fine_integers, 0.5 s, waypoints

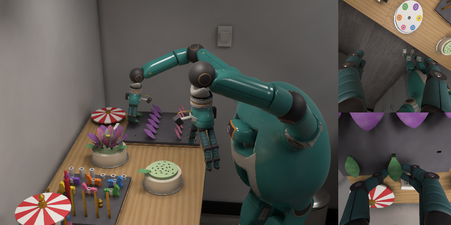R 402 -615 59, 12 -7 -99, 47 88 0, 26, tips 0 -22 145, 12 22 146, -12 20 146. L 489 375 440, 0 1 -100, 0 -100 -1, 126, tips 0 75 145, 12 -74 147, -12 -74 147. Base. Camera 983 1431 1148, -32 -84 -45, -93 36 -2
40199,-61454,5923,7236,29202,-549,2638,0,-2221,14455,1152,2217,14602,-1152,2037,14593,48876,37473,44038,-31322,8,60,12610,0,7514,14545,1151,-7406,14654,-1151,-7406,14654,0,0,0

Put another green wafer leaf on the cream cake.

40053,-53748,11032,2058,30625,-627,1087,0,-1916,14452,1151,2024,14550,-1152,1827,14536,48838,37488,43981,-31425,-18,-6,12610,0,7515,14544,1152,-7406,14654,-1152,-7406,14654,50,-9,1
